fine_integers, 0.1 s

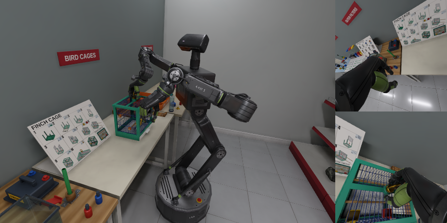R 419 -103 281, 5 -1 -100, 62 -78 4, 41, tips 14 19 124, 21 75 125, 4 75 125, -13 76 122, -28 78 109. L 376 411 353, -1 0 -100, -100 1 1, 10, tips 15 -29 125, 15 -64 126, 6 -43 74, -9 -40 66, -22 -39 60. Base. Camera 461 1068 691, -22 -88 -41, -97 22 5
41874,-10270,28075,29407,10286,717,4060,1431,1924,12407,2107,7479,12529,372,7488,12520,-1262,7566,12182,-2814,7794,10941,37621,41135,35257,22119,-22275,-91,1013,1536,-2873,12486,1543,-6441,12569,606,-4332,7425,-949,-3999,6594,-2163,-3896,5972,0,0,0

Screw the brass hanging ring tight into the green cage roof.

41577,-10384,28096,26226,16736,676,4239,1534,1796,12409,2105,7532,12528,374,7549,12517,-1259,7658,12176,-2716,7830,10945,37522,41132,35303,22133,-22278,-94,983,1491,-2793,12495,1531,-6413,12564,596,-4297,7379,-948,-3998,6602,-2150,-3897,5981,-11,2,2
